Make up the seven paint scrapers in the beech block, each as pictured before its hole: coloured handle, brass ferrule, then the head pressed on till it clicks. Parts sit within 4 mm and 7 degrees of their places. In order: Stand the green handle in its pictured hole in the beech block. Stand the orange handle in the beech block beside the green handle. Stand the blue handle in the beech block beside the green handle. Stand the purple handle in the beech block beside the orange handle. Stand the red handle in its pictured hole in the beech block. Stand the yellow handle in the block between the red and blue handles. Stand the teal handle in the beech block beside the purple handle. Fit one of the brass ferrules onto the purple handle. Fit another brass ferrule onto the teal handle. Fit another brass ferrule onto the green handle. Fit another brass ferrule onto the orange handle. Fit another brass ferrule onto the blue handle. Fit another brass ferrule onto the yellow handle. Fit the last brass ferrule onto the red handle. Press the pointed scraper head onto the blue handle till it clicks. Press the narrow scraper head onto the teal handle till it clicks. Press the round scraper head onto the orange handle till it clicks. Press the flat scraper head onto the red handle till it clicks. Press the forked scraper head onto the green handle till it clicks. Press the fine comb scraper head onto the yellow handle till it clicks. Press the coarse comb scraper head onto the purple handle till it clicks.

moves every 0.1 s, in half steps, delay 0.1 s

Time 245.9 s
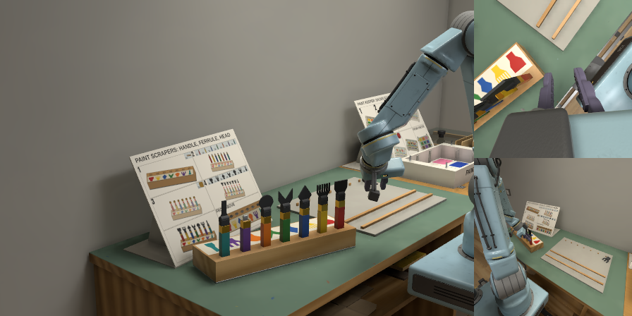C515 R590630657510585551599489498030e640527631

R538512567460548500500
R532512567460546504500
R530512567461544508500
R530512567463544512500
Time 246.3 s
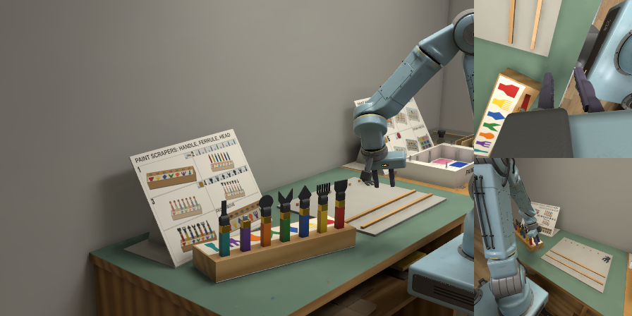C515 R598633671521596518594485468030e640527640

R529512572465546517500
R525512572468546521500
R525512570470546525500
R525512572474548527500
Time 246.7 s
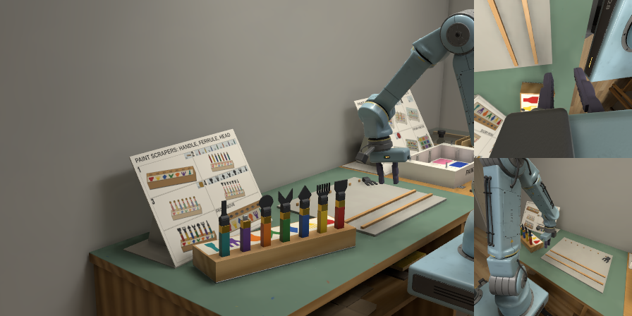C515 R605635686508599487580486441030e638528651

R523510574479548530500e489512553
R521510576483548532500
R521508576487548531500
R523508576491550531500
